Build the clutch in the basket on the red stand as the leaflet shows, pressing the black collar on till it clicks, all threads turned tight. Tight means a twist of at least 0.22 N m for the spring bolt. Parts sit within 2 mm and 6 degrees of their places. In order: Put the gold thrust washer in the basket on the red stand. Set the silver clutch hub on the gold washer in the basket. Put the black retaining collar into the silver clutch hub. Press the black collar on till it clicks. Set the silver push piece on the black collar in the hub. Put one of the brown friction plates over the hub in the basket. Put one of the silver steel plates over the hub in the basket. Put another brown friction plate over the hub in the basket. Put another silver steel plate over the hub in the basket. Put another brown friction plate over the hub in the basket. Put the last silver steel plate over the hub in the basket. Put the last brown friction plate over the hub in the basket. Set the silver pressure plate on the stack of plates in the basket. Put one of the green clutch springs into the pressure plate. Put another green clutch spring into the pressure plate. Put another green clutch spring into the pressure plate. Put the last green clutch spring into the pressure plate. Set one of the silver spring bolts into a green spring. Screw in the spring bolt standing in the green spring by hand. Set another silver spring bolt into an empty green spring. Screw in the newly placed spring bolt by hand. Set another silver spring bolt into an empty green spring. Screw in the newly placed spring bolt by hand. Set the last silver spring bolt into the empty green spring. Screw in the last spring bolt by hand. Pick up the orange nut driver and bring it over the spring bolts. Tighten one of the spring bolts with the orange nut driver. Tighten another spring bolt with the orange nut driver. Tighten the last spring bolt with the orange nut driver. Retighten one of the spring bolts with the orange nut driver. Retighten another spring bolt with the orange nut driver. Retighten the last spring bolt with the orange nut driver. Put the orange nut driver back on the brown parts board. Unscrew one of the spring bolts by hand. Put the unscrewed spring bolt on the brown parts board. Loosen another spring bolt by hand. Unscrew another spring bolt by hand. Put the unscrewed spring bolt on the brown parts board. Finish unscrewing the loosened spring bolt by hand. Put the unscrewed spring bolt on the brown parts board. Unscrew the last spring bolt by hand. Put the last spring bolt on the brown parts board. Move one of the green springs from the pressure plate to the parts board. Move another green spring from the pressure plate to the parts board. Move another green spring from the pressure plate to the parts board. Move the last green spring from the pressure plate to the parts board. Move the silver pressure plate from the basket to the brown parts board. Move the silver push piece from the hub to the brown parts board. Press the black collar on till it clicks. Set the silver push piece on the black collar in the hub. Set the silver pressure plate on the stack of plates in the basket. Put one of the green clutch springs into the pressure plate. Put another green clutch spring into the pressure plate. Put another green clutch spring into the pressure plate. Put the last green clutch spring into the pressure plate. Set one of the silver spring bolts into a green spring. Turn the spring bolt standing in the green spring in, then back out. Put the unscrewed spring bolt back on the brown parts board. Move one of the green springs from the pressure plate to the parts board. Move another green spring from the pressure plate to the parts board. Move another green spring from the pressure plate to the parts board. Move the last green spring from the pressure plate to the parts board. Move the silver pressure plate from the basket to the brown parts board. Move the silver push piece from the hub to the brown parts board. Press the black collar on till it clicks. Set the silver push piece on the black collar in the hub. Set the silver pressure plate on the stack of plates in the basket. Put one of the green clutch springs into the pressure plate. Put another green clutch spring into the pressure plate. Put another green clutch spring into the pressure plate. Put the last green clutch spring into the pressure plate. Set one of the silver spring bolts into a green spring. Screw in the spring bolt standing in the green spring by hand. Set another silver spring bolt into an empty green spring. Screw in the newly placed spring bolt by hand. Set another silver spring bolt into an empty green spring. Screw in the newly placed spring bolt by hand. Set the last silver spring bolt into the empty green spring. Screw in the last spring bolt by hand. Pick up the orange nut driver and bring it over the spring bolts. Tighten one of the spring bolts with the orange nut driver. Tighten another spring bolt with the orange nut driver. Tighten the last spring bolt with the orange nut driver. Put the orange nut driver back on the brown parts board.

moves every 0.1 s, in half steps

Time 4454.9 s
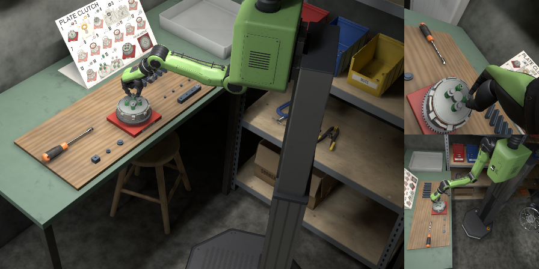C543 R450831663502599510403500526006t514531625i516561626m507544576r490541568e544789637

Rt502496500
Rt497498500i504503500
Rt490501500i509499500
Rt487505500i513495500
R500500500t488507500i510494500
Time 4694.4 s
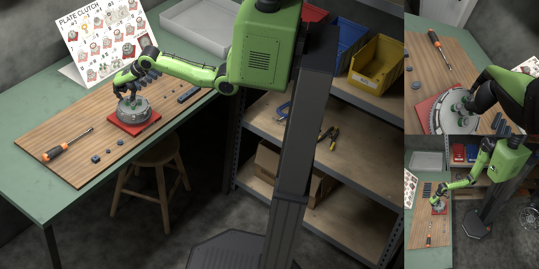C543 R444831656506600507402505520012t515528624i515565625m507544574r490540566e536788634

R500500498502496498500
R500500498502496498500
R500500498502496498500
R500500500502496498500
R500500500
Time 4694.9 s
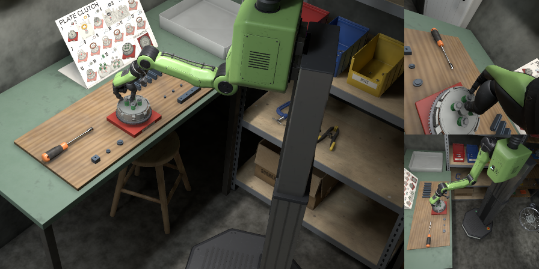C543 R444831656508599509402506517012t515528624i515565625m507544574r490540566e535788633

hold
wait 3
Rt500505500i500496500
hold
Ri500496500
Rt500499500i500495500
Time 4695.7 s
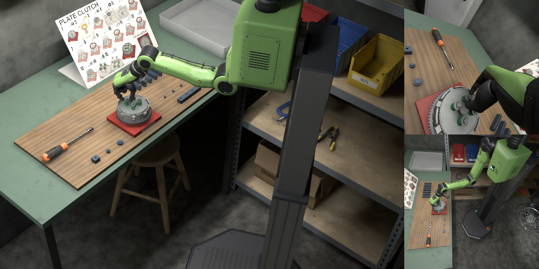C543 R444831656508599509402506517007t515531624i515562625m507544574r490540566e535788633

hold
Rt500502499i500498499
Rt501505499i501497498m500500498r500500498
Rm500500497r501500497
Ri501496499m500500497
Rm500500497r500500497
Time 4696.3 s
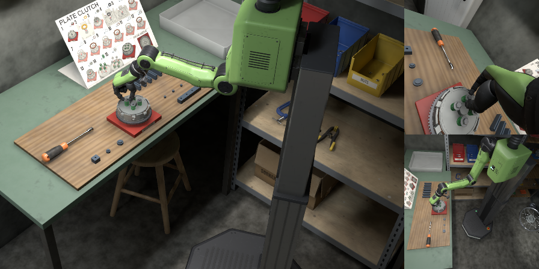C543 R444831656508599509402506517005t515532624i516560625m507544571r490540563e535788633

Rm500500497r500501498
Ri500496499
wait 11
Rt500501499i500499499m500500501r500500501
Rt500496500i500504500m500500503r500500502
Rt498495500i501505500r500500503
Rt494497500i506503500m500500503r500500503
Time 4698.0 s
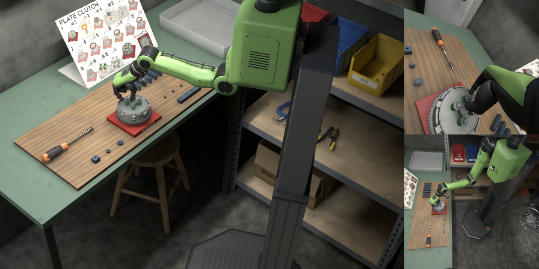C543 R444831656508599509402506517011t514528624i516564625m507544571r490541564e535788633

Rt489502500i510498500m500500502
Rt488506500i512494500m500500502r500500502
Rt492507500i508493500m500501502r500500502
Rt498507500i502494500
Rt502508499i497494499
